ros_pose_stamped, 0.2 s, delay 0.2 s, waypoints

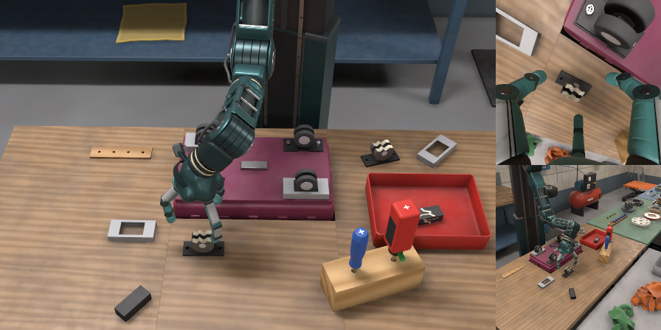R 490 39 83, -1 0 -100, -38 92 1, 102, tips 0 -64 153, 49 28 153, -50 29 153. Base. Camera 1216 467 1096, -64 -28 -72, -40 92 -1
pose: {position: {x: 0.4904, y: 0.0389, z: 0.0829}, orientation: {x: 0.194, y: -0.981, z: -0.002, w: 0.004}}
gripper: {position: 0.1021}
thumb: {thumb_x: 0.0000, thumb_y: -0.0640, thumb_z: 0.1526}
index: {index_x: 0.0493, index_y: 0.0284, index_z: 0.1525}
middle: {middle_x: -0.0496, middle_y: 0.0286, middle_z: 0.1526}
base: {forward: 0.0000, left: 0.0000, turn_left: 0.000}

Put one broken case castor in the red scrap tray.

pose: {position: {x: 0.5085, y: 0.0424, z: 0.0769}, orientation: {x: 0.195, y: -0.981, z: -0.002, w: -0.001}}
gripper: {position: 0.0701}
thumb: {thumb_x: 0.0000, thumb_y: -0.0502, thumb_z: 0.1526}
index: {index_x: 0.0331, index_y: 0.0189, index_z: 0.1525}
middle: {middle_x: -0.0335, middle_y: 0.0191, middle_z: 0.1526}
base: {forward: 0.0007, left: 0.0000, turn_left: -0.001}
